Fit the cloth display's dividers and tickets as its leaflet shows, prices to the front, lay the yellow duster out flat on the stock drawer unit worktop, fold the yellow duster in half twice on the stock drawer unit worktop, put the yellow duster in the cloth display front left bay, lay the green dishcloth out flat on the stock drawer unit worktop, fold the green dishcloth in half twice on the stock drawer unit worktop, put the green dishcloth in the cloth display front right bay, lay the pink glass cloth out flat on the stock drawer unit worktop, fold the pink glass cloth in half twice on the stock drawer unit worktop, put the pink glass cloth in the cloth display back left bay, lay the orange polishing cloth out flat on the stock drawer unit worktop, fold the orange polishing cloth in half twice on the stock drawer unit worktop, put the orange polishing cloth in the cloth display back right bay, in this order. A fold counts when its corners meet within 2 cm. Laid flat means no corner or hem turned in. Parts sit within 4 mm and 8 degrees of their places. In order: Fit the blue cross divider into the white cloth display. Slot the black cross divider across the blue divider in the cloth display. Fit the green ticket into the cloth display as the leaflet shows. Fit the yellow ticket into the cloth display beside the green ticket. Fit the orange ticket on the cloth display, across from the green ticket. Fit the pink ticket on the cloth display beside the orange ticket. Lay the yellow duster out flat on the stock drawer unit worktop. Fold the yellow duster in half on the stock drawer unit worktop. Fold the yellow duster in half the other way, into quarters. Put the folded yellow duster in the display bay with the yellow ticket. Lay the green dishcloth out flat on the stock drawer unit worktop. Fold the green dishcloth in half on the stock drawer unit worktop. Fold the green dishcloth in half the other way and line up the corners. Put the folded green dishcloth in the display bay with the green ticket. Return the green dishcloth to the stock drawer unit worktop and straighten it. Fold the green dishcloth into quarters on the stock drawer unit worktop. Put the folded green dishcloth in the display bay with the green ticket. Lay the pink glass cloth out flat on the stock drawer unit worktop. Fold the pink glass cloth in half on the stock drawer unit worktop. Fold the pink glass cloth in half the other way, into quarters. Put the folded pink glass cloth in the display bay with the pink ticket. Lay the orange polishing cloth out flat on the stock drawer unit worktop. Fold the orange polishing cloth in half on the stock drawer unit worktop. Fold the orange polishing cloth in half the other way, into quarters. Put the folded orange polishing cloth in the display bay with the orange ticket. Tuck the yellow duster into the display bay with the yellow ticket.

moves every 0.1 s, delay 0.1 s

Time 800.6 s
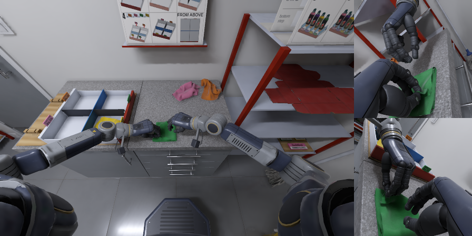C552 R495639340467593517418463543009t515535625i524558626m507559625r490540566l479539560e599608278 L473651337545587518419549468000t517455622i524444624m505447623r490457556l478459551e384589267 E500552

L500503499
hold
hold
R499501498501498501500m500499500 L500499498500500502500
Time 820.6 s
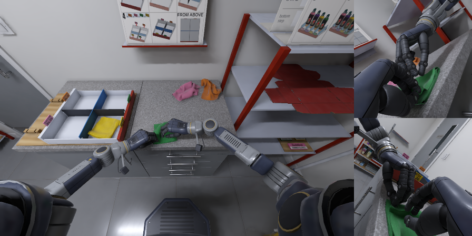C552 R485647336443582509419442513005t515537624i524556625m507557625r490540566l479539560e589617276 L471654331554575539439566456000t515452620i523444624m505451621r490457556l478459551e391608239 E500552

hold
hold
L501500499
L501503499
L501507499
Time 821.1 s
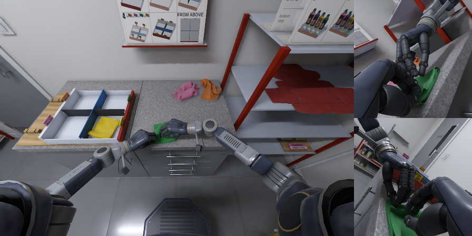C552 R485648336443582509419442513005t515537624i524556625m507557625r490540566l479539560e589617275 L471654331554575539440567456000t515452620i523444624m505451621r490457556l478459551e392609238 E500552

L500506499
L500505499
L500504499
hold
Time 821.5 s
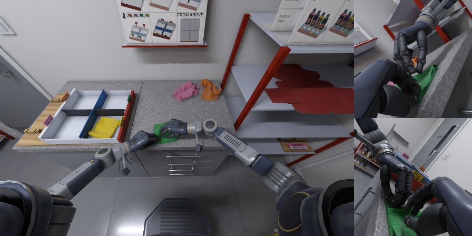C552 R485648336443582509419442513005t515537624i524556625m507557625r490540566l479539560e589617276 L471656331554574540440567456000t515451620i523444625m505450621r490457556l478459551e393610238 E500552

hold
R500503499
R500506499
R500507499 L500503499
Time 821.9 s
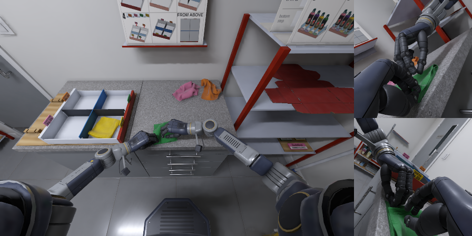C552 R485649336443582509419442513005t515537624i524556625m507557625r490540566l479539560e588618275 L471656331554574540440567456000t515451620i523444625m505450621r490457556l478459551e393610238 E500552

R500507499
hold
R500501499 Li499508497
hold
